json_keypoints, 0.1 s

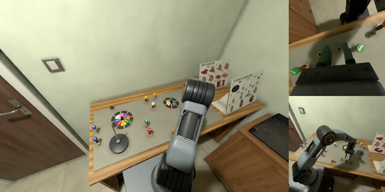R 299 -339 110, -63 9 -77, 15 99 -1, 34. Base. Camera 18 136 674, 70 -27 -66, -37 -93 0
{"arm": {"points": [374.4, -349.8, 203.1, 295.0, -365.9, 110.5, 303.1, -312.1, 110.2]}, "base": [0.0, 0.0, 0.000]}

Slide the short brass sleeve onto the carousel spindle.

{"arm": {"points": [373.4, -348.7, 194.3, 293.4, -365.2, 102.3, 301.1, -311.3, 102.1]}}
